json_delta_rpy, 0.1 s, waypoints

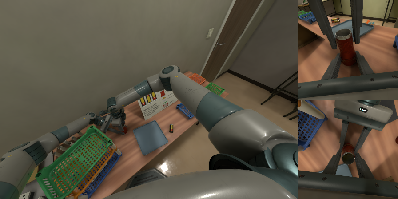R 512 87 82, 0 0 -100, 96 -28 0, 48. L 513 90 19, -35 -81 -47, -92 39 0, 48. Base. Camera 133 -18 775, 64 -17 -75, -25 -97 0

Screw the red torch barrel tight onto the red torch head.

{"right": {"position": {"x": 0.1, "y": 1.1, "z": -0.4}, "rotation": {"roll": 0.0, "pitch": 0.1, "yaw": 42.4}, "grip": 0.38}, "left": {"position": {"x": -0.1, "y": -0.4, "z": 0.1}, "rotation": {"roll": 0.1, "pitch": -0.6, "yaw": -0.6}, "grip": 0.30}, "base": {"forward": 0.3, "left": 0.7, "turn_left": 0.0}}
